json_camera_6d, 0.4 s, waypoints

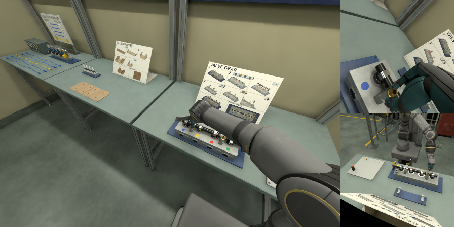R 114 55 637, 0 72 69, 20 -68 71, 11, tips 13 23 104, 13 54 105, 6 38 53. Base. Camera 596, 0 -71 -71
{"arm": {"position": [0.114, 0.055, 0.637], "rotation": [-0.980, -0.138, 0.144, 0.200, -0.677, 0.708], "gripper": 0.011, "thumb": [0.013, 0.023, 0.104], "index": [0.013, 0.054, 0.105], "middle": [0.006, 0.038, 0.053]}, "base": [0.000, 0.000, 0.000]}

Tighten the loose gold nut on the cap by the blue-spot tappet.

{"arm": {"position": [0.115, 0.051, 0.637], "rotation": [-0.670, 0.526, -0.523, -0.742, -0.469, 0.479], "gripper": 0.011, "thumb": [0.013, 0.023, 0.104], "index": [0.013, 0.055, 0.105], "middle": [0.006, 0.037, 0.058]}, "base": [0.000, 0.000, 0.000]}
